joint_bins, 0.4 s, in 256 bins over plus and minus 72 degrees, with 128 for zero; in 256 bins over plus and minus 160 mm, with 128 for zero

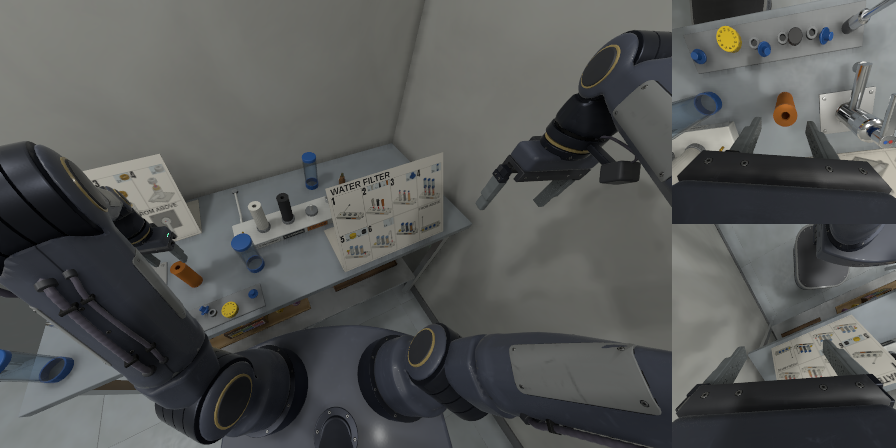R joints 34 -9 20 88 -16 95 -16, 316 -371 394, 0 0 -100, 0 100 0, 110. L joints -18 25 -63 102 9 53 -39, 370 439 154, -1 -1 -100, -11 99 -1, 63. Torso joints 574. Base. Camera 45 -5 719, 59 -4 -80, -7 -100 0

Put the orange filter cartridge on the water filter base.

128 128 128 128 128 128 128 255 134 131 132 130 131 123 125 147 128 128 128 128
